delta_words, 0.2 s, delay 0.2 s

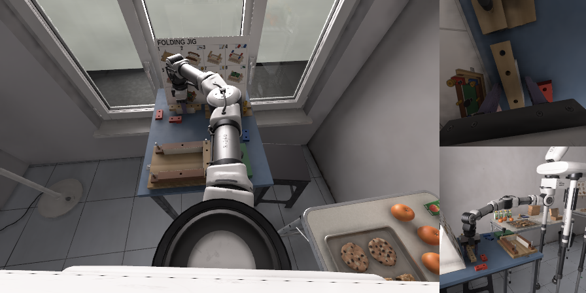R -176 591 661, 0 100 0, 7 0 -100, 51. Base. Head 1 55. Camera 618, 0 82 58, 100 0 0

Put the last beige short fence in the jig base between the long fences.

R down 4 tipaway 0 close 33 B500500500
